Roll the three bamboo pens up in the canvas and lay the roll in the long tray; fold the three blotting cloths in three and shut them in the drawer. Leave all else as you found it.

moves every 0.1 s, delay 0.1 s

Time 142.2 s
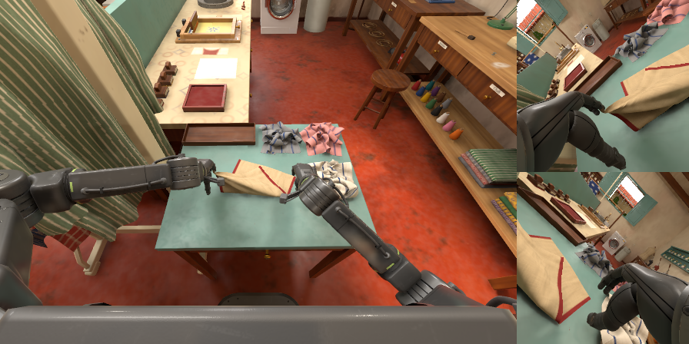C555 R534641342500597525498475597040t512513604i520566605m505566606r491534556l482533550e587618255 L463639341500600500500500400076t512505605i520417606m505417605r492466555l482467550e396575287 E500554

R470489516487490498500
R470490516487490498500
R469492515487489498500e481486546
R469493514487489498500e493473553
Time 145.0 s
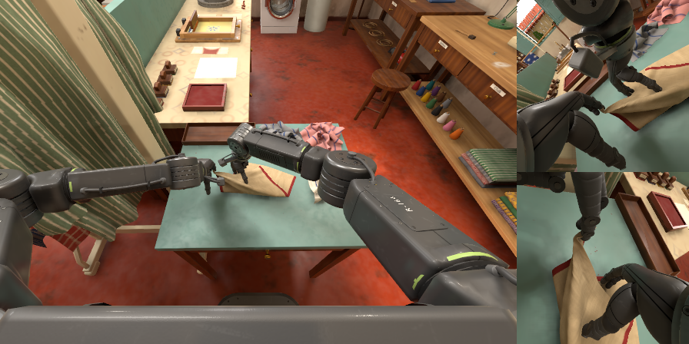C555 R487654354520592465454540579068t512499604i520580605m505580606r492534556l482533550e545584305 L463639341500600500500500400076t512505605i520417606m505417605r492466555l482467550e396574286 E500554

R507499488
R507499488
R507500489
R506500491
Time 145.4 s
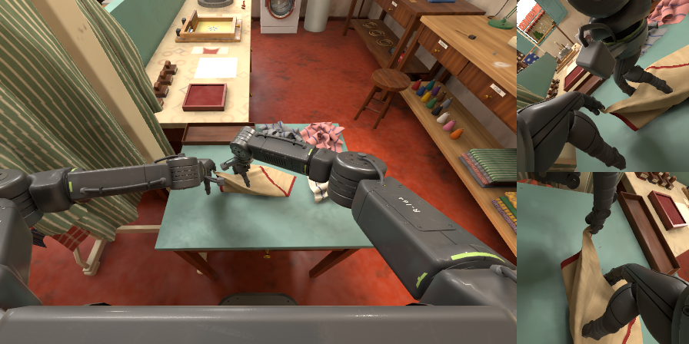C555 R488653351520592466454540579068t512499604i520580605m505580606r491534556l482533550e550585305 L463639341500600500500500400076t512505605i520417606m505417605r492466555l482467550e396574286 E500554

hold
hold
R501499498
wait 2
R503498499
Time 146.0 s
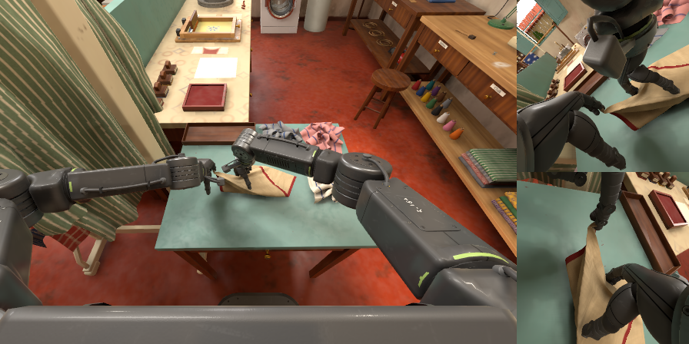C555 R490653349520592465454540579068t512499604i520580605m505580605r492534556l482533550e553585305 L463639341500600500500500400076t512505605i520417606m505417605r492466555l482467550e396574286 E500554

R504497499499500500500m500500499
R507496499
R508496499
R510498499
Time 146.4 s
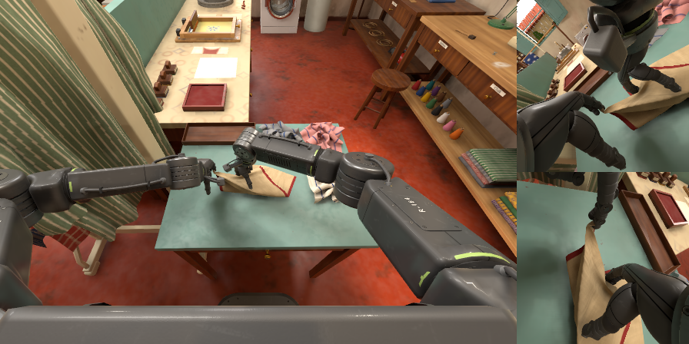C555 R490653349520591465454541579068t512499604i520580605m505580605r491534556l482533550e554585305 L463639341500600500500500400076t512505605i520417606m505417605r492466555l482467550e396574286 E500554

R510499499m500500501
R511500500
R511499501
R511499501
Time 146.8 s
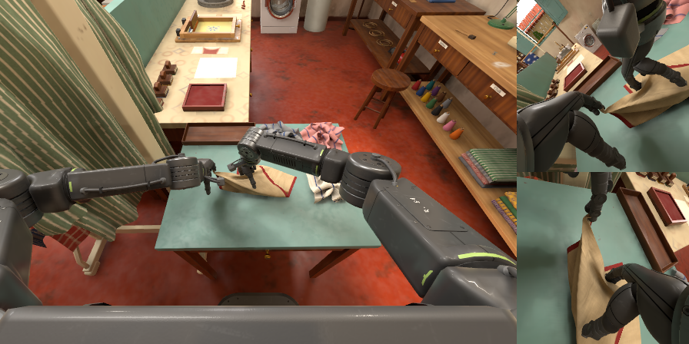C555 R494653349520591465454541579068t512499604i520580605m505580605r491534556l482533550e557585305 L463639341500600500500500400076t512505605i520417606m505417605r492466555l482467550e396574286 E500554

R511500501
R511500501
R511500501
R510499501
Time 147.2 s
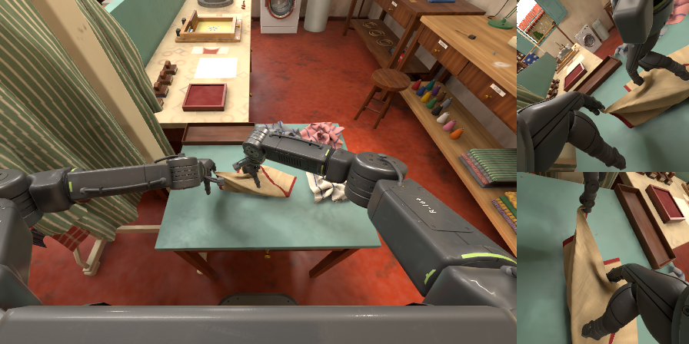C555 R497653350520591464454541579068t512499604i520580605m505580606r492534556l482533550e560585305 L463639341500600500500500400076t512505605i520417606m505417605r492466555l482467550e396574286 E500554

R510499502
R510499502
R510499503
R510499503e504496502
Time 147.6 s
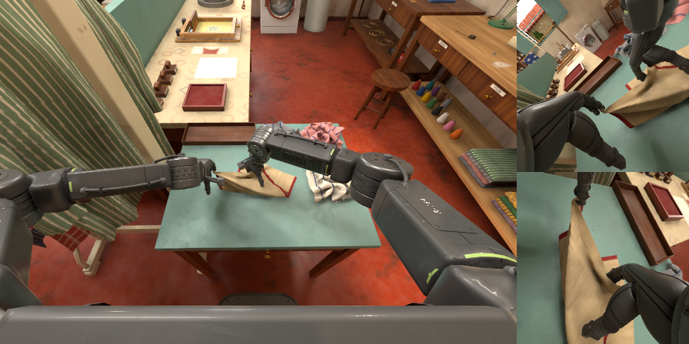C555 R501653351520591465454541579068t512499604i520580605m505580606r492534556l482533550e562585305 L463639341500600500500500400076t512505605i520417606m505417605r492466555l482467550e396574286 E500554

R510499503
R510499504
R510499504
R508499503
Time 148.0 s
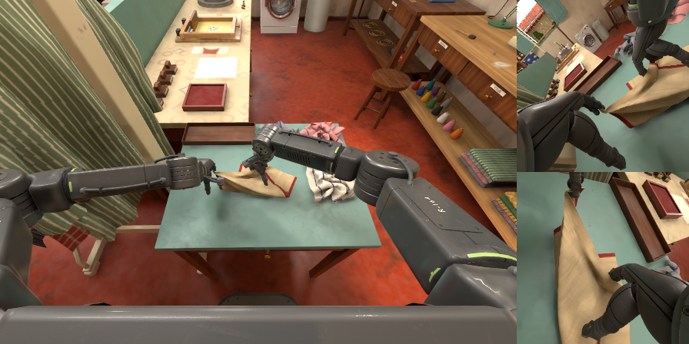C555 R504653352520591465454541579068t512499604i520580605m505580606r492534556l482533550e564584305 L463639341500600500500500400076t512505605i520417606m505417605r492466555l482467550e396574286 E500554

R506499502
R504499501
hold
hold
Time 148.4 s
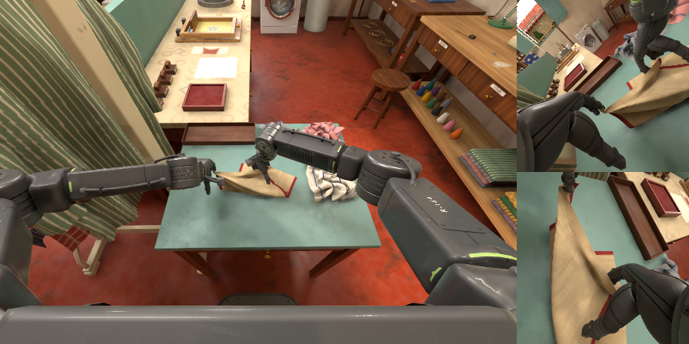C555 R506652354520591464454541579068t512499604i520580605m505580606r492534556l482533550e565584305 L463639341500600500500500400076t512505605i520417606m505417605r492466555l482467550e396574286 E500554

hold
R501499499t500502500i500497500m500498500
R502499499500500499500t500504501m500499500
R501499500t501509501i500495501m500496500r500500498l501500498
R500500501t500505500i500496500m500496500r500501500l501500500
R499500502t500502500i500495500m500495500r500500501
R499501502t500501500m500495500r500500501l500500501
